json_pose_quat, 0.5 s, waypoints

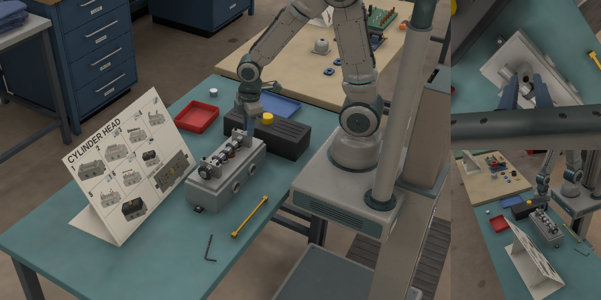R 386 106 160, 0 0 -100, -79 61 0, 22. Camera -289 1296 1144, 43 -66 -61, -84 -54 0
{"arm": {"position": [0.386, 0.106, 0.160], "rotation": [0.000, -0.441, 0.898, -0.001], "gripper": 0.022}}

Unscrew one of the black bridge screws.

{"arm": {"position": [0.387, 0.106, 0.160], "rotation": [-0.001, 0.136, 0.991, -0.002]}}
